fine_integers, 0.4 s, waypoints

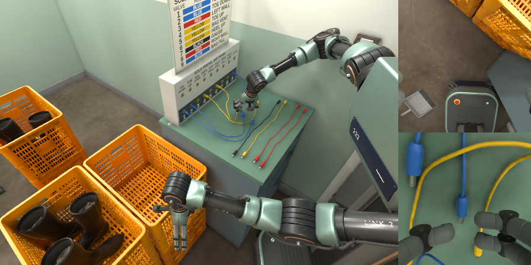R 368 -545 39, 10 -29 -95, 99 7 8, 18, tips 0 -18 130, 12 17 131, -12 17 131. L 615 83 55, 0 0 -100, 0 -100 0, 126, tips 0 75 145, 12 -74 147, -12 -74 147. Base. Camera 528 388 823, 6 -69 -72, -100 -7 -2
36756,-54492,3898,19623,20792,-2126,1775,0,-1798,12956,1152,1716,13111,-1151,1658,13113,61541,8309,5464,-31401,-29,44,12610,0,7515,14544,1151,-7409,14653,-1151,-7409,14653,0,0,0

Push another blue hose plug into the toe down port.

36940,-53977,1587,20553,20521,-2848,1778,0,-1795,12958,1152,1683,13103,-1151,1621,13095,61520,8290,5469,-31399,-30,37,12610,0,7516,14543,1151,-7410,14652,-1152,-7410,14652,19,-4,3
